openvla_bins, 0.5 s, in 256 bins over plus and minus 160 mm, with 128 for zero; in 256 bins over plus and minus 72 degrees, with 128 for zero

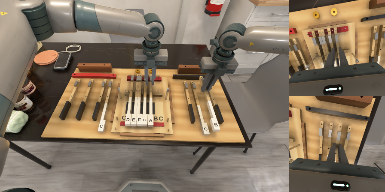R 292 -34 661, 0 63 78, 100 2 -2, 11. L 26 -67 662, 1 62 78, 100 2 -2, 16. Base. Head 2 51. Camera 565, 0 -62 -78

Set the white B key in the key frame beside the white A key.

53 96 103 128 128 128 1 45 128 120 128 128 128 33 128 128 128 128 128
